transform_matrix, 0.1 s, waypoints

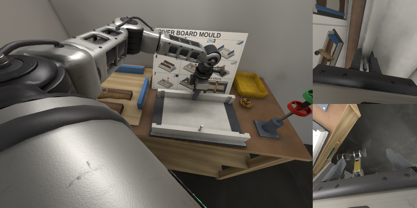R 371 -281 261, 0 0 -100, 0 -100 0, 110. L 512 205 48, 0 1 -100, -79 -62 -1, 19. Base. Head 45 52. Camera 93 54 487, 43 44 -79, 71 -70 0
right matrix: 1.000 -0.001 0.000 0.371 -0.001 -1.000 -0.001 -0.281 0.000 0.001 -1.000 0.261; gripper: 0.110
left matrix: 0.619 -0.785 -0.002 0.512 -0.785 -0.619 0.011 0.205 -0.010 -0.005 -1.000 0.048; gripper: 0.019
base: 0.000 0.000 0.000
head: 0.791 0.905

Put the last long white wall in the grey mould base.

right matrix: 1.000 -0.001 0.000 0.370 -0.001 -1.000 0.000 -0.281 0.000 0.000 -1.000 0.261
left matrix: 0.620 -0.785 0.002 0.512 -0.785 -0.620 0.006 0.206 -0.003 -0.005 -1.000 0.047; gripper: 0.029
head: 0.785 0.903
